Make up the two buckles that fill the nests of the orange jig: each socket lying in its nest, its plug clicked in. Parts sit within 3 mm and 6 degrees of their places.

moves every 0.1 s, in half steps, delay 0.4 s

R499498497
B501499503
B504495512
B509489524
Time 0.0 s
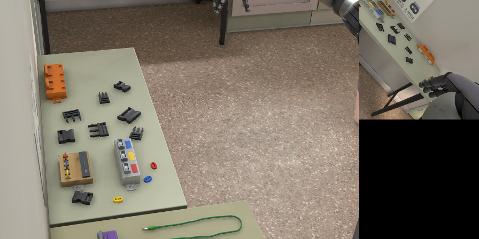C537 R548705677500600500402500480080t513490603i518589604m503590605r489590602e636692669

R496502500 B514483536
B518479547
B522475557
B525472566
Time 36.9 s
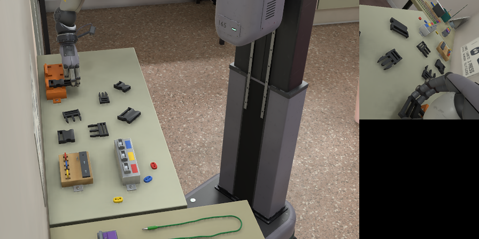C537 R425753644499600499521499402029t512517604i520559605m506559605r492536547e458649677

R476498494
R482498495
R488498497499500502500
hold
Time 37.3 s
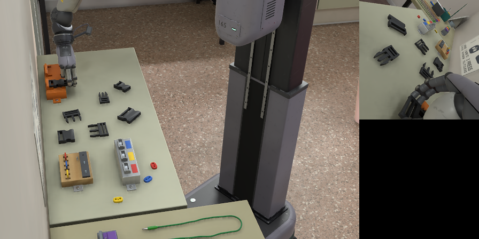C537 R422753643499600499521499402028t511518604i521558605m506559605r492536547e457650675

hold
R498500499
R504500500
R507500500
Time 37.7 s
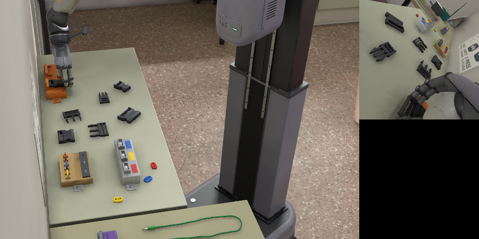C537 R420753643499600499521499402028t513518604i520559606m505559605r492536547e457652673

R509500501
hold
hold
hold
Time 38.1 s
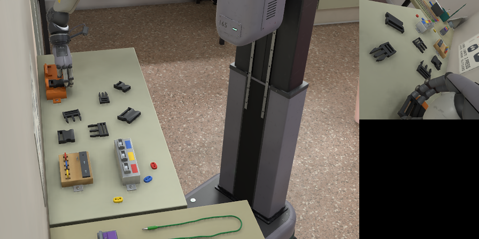C537 R420753643499600498521498402028t513518604i520559606m505559605r492536547e457652674

hold
hold
hold
R504498500
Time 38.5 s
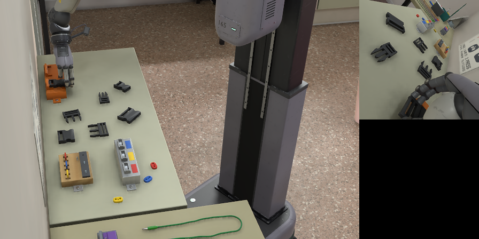C537 R420754643499600498521499402028t512518604i520559606m505559605r492536547e457651675

hold
R506498499
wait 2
R503498499t502524493i499487496m500487495
R501498498t501508499i500496499m500496499
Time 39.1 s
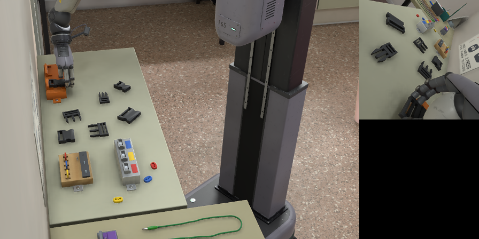C537 R420754643499600498521499402028t511518604i520559606m505559605r492536547e457651675

Rt500499500i500501500m500501500
R500498500t500498500i500502500m500502500
R500498500t500498500i500503500m500503500
Rt500497500i500504500m500504500
Rt501490500i500511500m500511500r500499503
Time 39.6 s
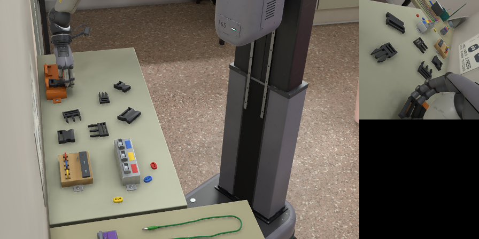C537 R420754643499600498521499402030t511516605i520559606m505559605r492536547e457651675

R501496498t501484500i500517500m500518500r500498505
R503484499i500515500r500498505
R503472495i500509499r500499505e507480504
R505460477e510472495
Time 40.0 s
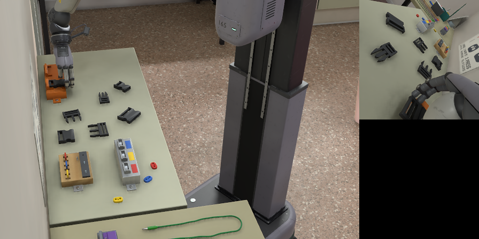C537 R420754643499600498521499402038t511513605i520563606m505564606r492536548e457651674

R508456451e511468479
R511462417e509474456
R516472391e507482441
R517482375501498498500e507494431
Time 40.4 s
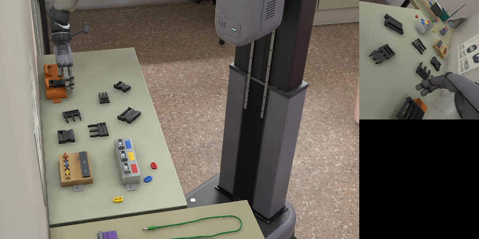C537 R420751643499600498521499402069t512499605i520580606m505580606r492533554e458650674

R518490369
R519496367
R519502367
R518506369500498500500
